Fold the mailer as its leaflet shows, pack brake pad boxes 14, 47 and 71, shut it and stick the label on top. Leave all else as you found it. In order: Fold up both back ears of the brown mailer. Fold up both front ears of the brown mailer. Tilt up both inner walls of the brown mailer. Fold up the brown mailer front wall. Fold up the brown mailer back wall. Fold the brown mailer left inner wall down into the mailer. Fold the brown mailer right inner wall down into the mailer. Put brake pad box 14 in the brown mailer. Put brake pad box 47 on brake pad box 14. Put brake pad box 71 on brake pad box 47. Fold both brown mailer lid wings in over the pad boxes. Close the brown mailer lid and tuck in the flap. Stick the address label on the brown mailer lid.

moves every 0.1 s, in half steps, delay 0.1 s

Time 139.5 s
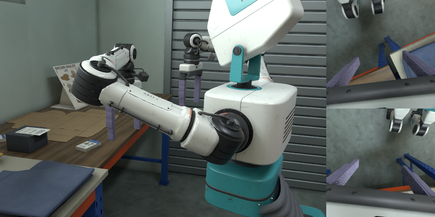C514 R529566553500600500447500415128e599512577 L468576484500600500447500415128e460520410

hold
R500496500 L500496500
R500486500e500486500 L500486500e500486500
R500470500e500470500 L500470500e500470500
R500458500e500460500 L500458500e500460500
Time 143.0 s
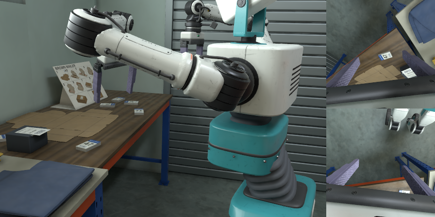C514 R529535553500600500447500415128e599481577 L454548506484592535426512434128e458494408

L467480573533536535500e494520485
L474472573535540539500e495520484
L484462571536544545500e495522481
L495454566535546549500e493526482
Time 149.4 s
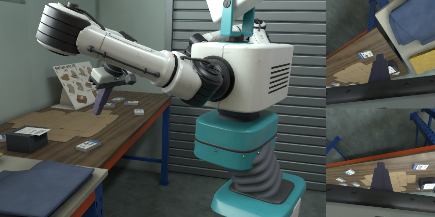C514 R509559573461587532436500423000e600487583 L442559492461586532437500423000e449492396

B535498441
R502500501 B538498436
R502500501 B542498432
B544497428
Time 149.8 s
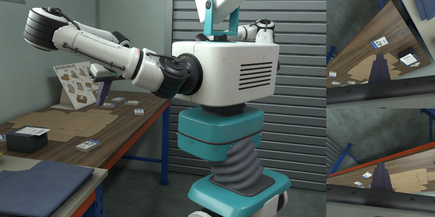C514 R520559593468587539423500436000e611487586 L439559526468586539423500436000e429492428

L500500503 B545497425
B547496422
B548496420
B549496419
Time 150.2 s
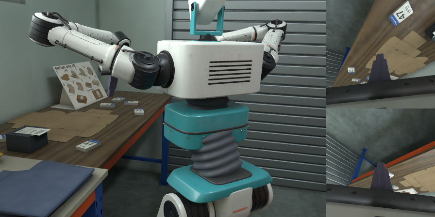C514 R538559614478587545410500456000e625487586 L444559568478586545410500456000e411492475

B549497419
B549497419
B548496420
B547496422
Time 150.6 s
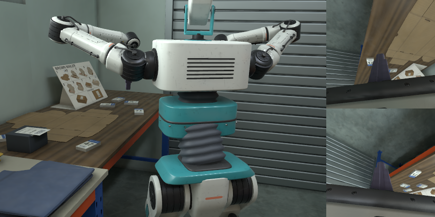C514 R563559632490587549402500480000e640487583 L460560611490587549402500480000e405492529

B546497424
B544497427
B541497432
B538498436
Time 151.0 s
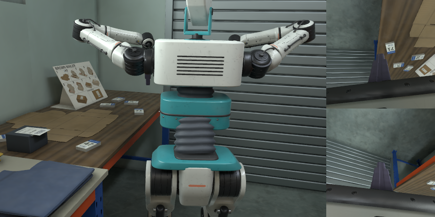C514 R589559642502587550400500503000e652487576 L484560646501587550400500503000e412492580

B536498441
B533498446
B529499452
B524499459
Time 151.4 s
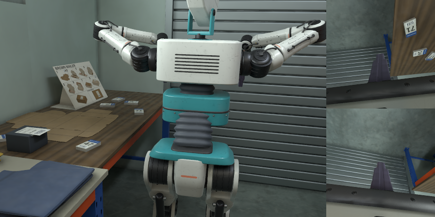C514 R610559646510587549402500521000e661487569 L508560668510587549402500521000e425492617

L497498498 B520499466
B516500473
R499500502 B512500480
B508500488
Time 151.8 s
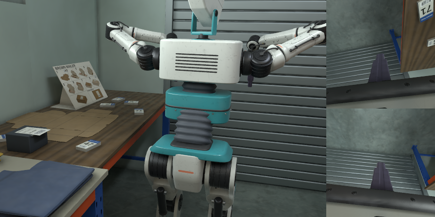C514 R622559646515587548405500530000e666487564 L522559678515587548405500530000e436492638

L498500499
B501500503
B501500509
B504500515
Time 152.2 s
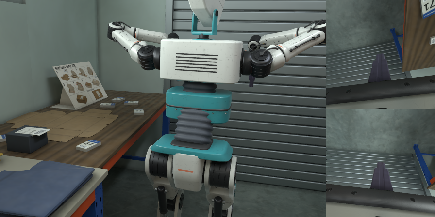C514 R623559647516587548405500531000e666487564 L523559679516586548405500531000e438492642

B506500522
R499500502 L499500502 B507500528
R497500500 L497500500 B508501533
B510501539
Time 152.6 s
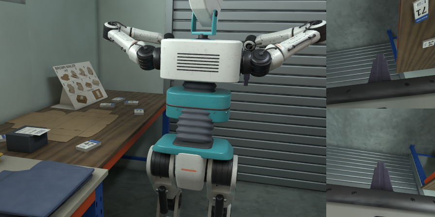C514 R616559656512587549403500524000e666487575 L514559681512586549403500524000e433492637

R499500502 B511500544
B512500549
B513501554
L498500499 B514501559
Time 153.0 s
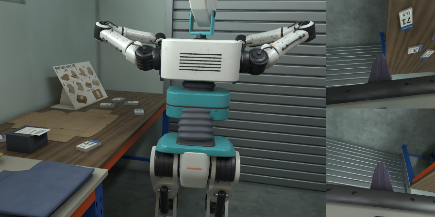C514 R602559671505587550401500510000e663487597 L498559681505586550400500510000e424492627

B515501564
R499500502 B517501568
B518501571
B518501574
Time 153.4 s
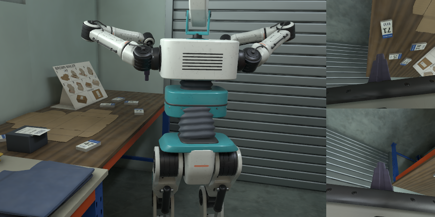C514 R578559689495587550401500490000e653486627 L474559677495586550401500490000e413492610

B518501576
L498500499500498500500 B519501578
B519502580
B520502582
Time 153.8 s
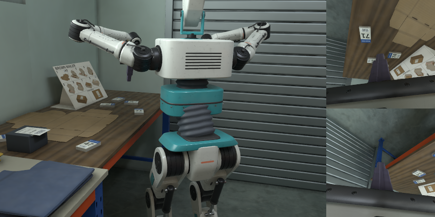C514 R547559703483587547406500466000e635486661 L448559667483586547406500466000e406492587

B520502583
B520501583
B520501583
B520501582
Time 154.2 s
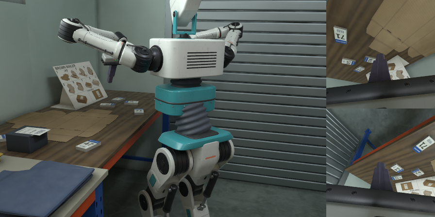C514 R510559709472587541418500443000e606486691 L424559649471586541418500443000e403492562

B520502581
B520502580
B519501578
B518501575
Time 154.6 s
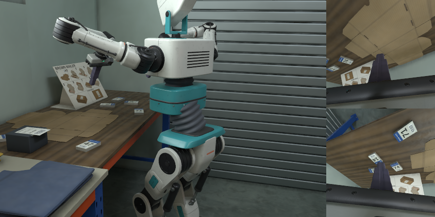C514 R473559706463587533434500425000e570486713 L405559627462586533435500424000e407492536

B517501572
B517501569
L500500500 B516501566
B515501562
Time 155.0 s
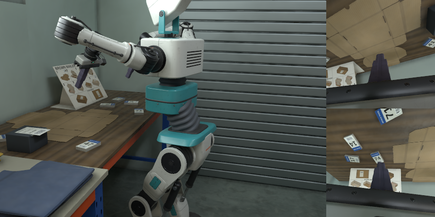C514 R443559696456587524453500412000e536486724 L394559603456586524453500412000e416492515

B514501557
B513501552
R502500501 B511501547
B510500542
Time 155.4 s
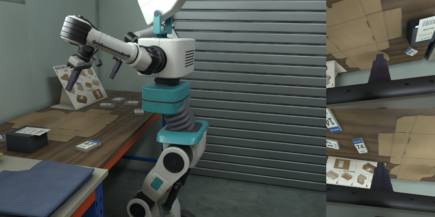C514 R424559685453587517467500406000e506486727 L389559586452586516468500405000e426492500

L502500501 B509500536
L500500503 B507500530
B506500524
B505500519
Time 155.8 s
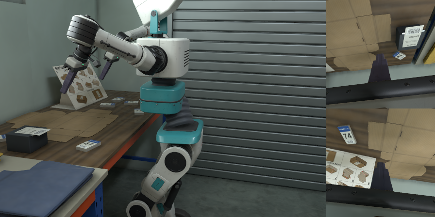C514 R409559674451587511479500402000e488487726 L388560572451586510480500402000e434492492

R502500501 B503500513
L499500502500502500500 B501500506
hold
hold
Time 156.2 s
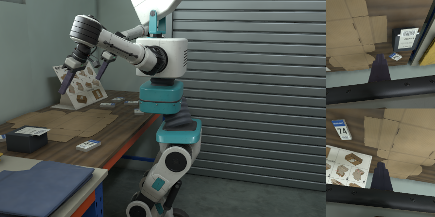C514 R406559671451587509482500402000e481487726 L388559568450586509482500402000e437492489

hold
hold
B500500499
B500500491
B500500482
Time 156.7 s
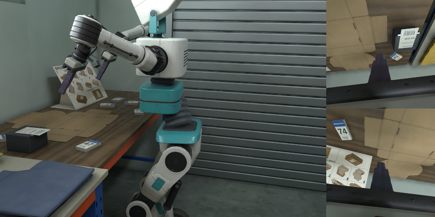C514 R407559672451587509482500402000e482487726 L387559569451586509482500402000e437492489

B500500481
hold
hold
hold
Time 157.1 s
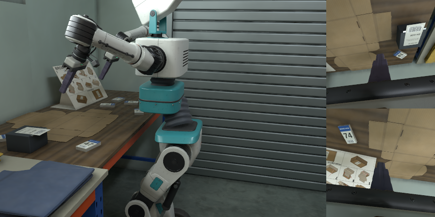C514 R410559676451587511478500403000e487487727 L386559574451586511478500403000e432492493

hold
hold
R478528503494500491540 L478528509500500490540
R452558506492498481500 L455558516499502479500
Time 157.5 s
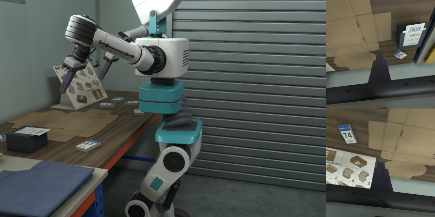C514 R409560676452587511478500402000e487487727 L386560574452587511478500403000e432492492

R437578510489498474500 L440578522499502472500
R437580510488498473500 L439580524499502472500
R437580510488498473500 L439580524499502472500
R433582509488498473500 L438582526500502470500
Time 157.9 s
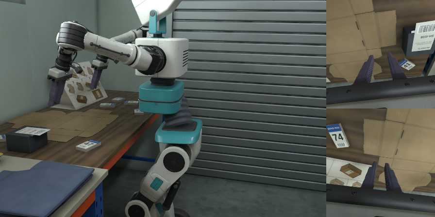C514 R396577678470595503479496402034e474492723 L373577579471595511477504403040e423497502

R433584509488500476500 L436584524500502470500
R437582510488500476500 L439582524501500473500
R444580508490498477500e426566442 L446580522500500477500
R449580504492498481500e436568436 L451580521500502480500
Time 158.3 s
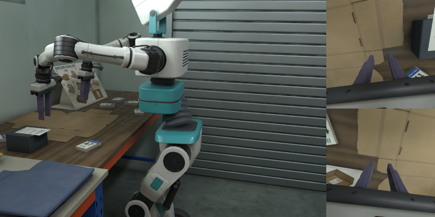C514 R381595680490599493478491403040e457505714 L360595584494599510478509403040e412508519

R466574499494500491500e456558452 L469574517500502487500
R487564498498500496500 L490564510
R498544499 L499544504
R498528499 L500530500
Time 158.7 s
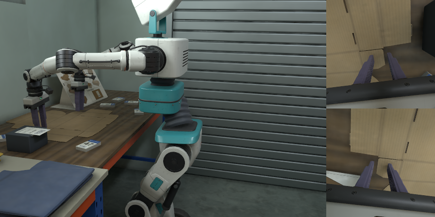C514 R376611680499599489478489403040e446518703 L354611587503599510478510403040e407521534

R498516499 L500516500
L500512500500500500500
hold
hold
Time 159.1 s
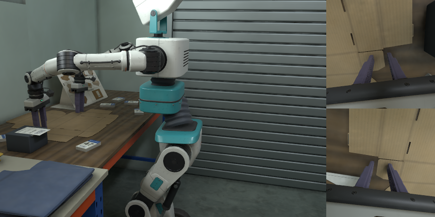C514 R376612680498600490478490403040e446520702 L354612587502600510478510403040e407523534

R494508485 L501508516
R491504473 L504504528
R491502473 L504502528
R498502486 L504500515
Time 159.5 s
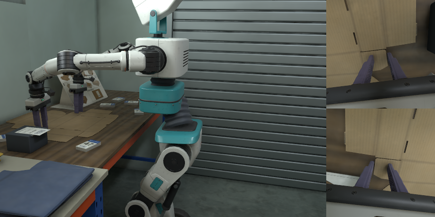C514 R374612677498600491478491403041e444520700 L355612590502600509478509403041e407523536

R510500497496500502500 L511500518
R522500507 L519500527
R530500513497502500500 L529500535504502498500e500488503
R530500513 L530500533504504498500
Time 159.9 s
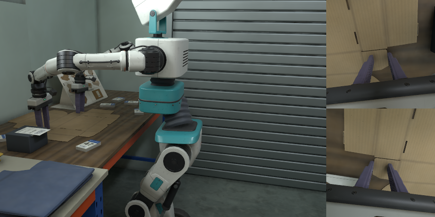C514 R377612679498600491477491403041e446518703 L357612592501600508478509403042e407522537

R521500506 L521500526
L511500516
hold
hold
R499502492 L504502511
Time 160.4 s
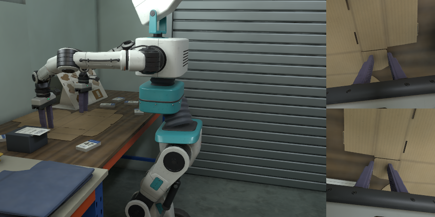C514 R381612681498600491476491403041e449517708 L359612595502600509476509403042e407520537

R497502490497500500500 L503502512
R496500492 L503500512
R497496490 L503496512
R497488490 L502488514
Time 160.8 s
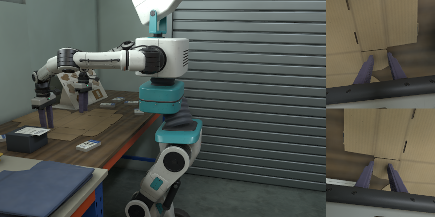C514 R381612681498600491476491403041e449517707 L359612595502600508476509403042e407521538

R497478488 L505478514
R496468485 L505468516
R496464479 L506462522
R495458471 L508458529
